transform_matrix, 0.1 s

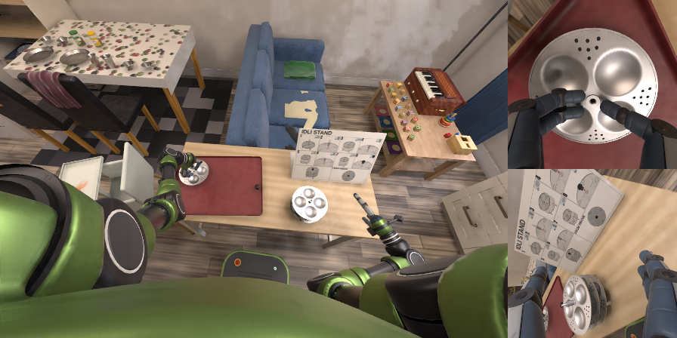R 413 -422 176, 80 20 -57, -36 -60 -71, 126, tips 0 -75 146, 12 74 147, -12 74 147. L 558 427 19, 0 0 -100, 80 -60 0, 18, tips 0 18 129, 12 -17 131, -12 -17 130. Base. Camera 98 10 971, 48 7 -87, 14 -99 0
right matrix: 0.486 -0.360 0.796 0.413 -0.772 -0.604 0.198 -0.422 0.409 -0.711 -0.572 0.176; gripper: 0.126; thumb: 0.000 -0.075 0.146; index: 0.012 0.074 0.147; middle: -0.012 0.074 0.147
left matrix: 0.604 0.797 -0.003 0.558 0.797 -0.604 0.003 0.427 0.001 -0.004 -1.000 0.019; gripper: 0.018; thumb: 0.000 0.018 0.129; index: 0.012 -0.017 0.131; middle: -0.012 -0.017 0.130
base: 0.000 0.000 0.000

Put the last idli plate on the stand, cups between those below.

right matrix: 0.486 -0.360 0.796 0.413 -0.772 -0.604 0.198 -0.422 0.409 -0.711 -0.571 0.176
left matrix: 0.604 0.797 -0.002 0.558 0.797 -0.604 0.005 0.427 0.003 -0.004 -1.000 0.016; thumb: 0.000 0.019 0.130
